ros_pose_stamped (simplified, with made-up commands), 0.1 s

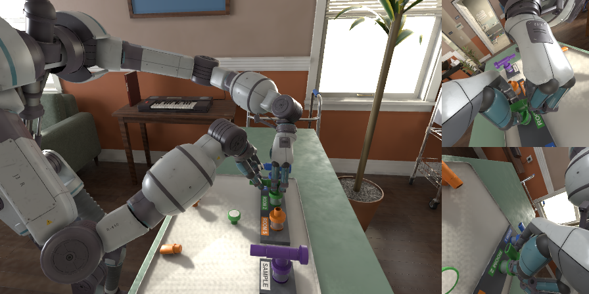R 717 35 112, 50 -3 -87, 3 100 -2, 11, tips 22 36 153, 24 78 154, 9 56 78. L 771 31 108, -5 -1 -100, -4 100 -1, 19, tips 21 -37 153, 30 -75 155, 6 -78 154. Base. Camera 702 -713 592, -14 89 -43, 99 14 -3
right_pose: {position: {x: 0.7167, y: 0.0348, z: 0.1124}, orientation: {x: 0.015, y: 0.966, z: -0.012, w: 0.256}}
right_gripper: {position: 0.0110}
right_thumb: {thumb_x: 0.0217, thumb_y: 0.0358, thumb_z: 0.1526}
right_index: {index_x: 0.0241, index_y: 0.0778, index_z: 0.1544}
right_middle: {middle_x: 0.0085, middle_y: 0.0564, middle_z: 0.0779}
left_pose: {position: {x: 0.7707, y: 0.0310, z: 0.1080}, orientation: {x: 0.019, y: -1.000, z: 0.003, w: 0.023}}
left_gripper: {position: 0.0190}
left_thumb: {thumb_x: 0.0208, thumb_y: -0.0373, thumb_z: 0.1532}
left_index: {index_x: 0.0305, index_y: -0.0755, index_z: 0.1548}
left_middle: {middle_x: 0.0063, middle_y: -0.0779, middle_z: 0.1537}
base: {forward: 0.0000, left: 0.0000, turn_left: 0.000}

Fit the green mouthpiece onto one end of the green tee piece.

right_pose: {position: {x: 0.7205, y: 0.0339, z: 0.1122}, orientation: {x: 0.002, y: 0.967, z: -0.009, w: 0.256}}
right_gripper: {position: 0.0000}
right_thumb: {thumb_x: 0.0229, thumb_y: 0.0464, thumb_z: 0.1498}
right_index: {index_x: 0.0256, index_y: 0.0666, index_z: 0.1513}
right_middle: {middle_x: 0.0085, middle_y: 0.0560, middle_z: 0.0783}
left_pose: {position: {x: 0.7689, y: 0.0311, z: 0.1060}, orientation: {x: 0.035, y: -0.999, z: 0.004, w: 0.023}}
left_gripper: {position: 0.0043}
left_thumb: {thumb_x: 0.0241, thumb_y: -0.0670, thumb_z: 0.1434}
left_index: {index_x: 0.0290, index_y: -0.0562, index_z: 0.1480}
left_middle: {middle_x: 0.0065, middle_y: -0.0694, middle_z: 0.1502}
base: {forward: 0.0000, left: -0.0001, turn_left: 0.000}
